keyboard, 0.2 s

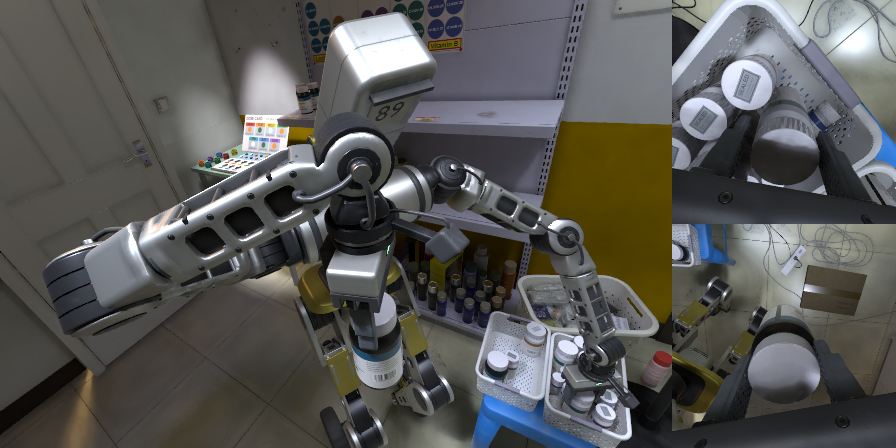R -1 306 263, 0 100 0, -29 0 -96, 56. L 523 945 465, 0 100 0, -100 0 -2, 62. Base. Camera 1448, -8 53 84, 99 15 0

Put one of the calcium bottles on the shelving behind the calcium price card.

R> x10 L> x40
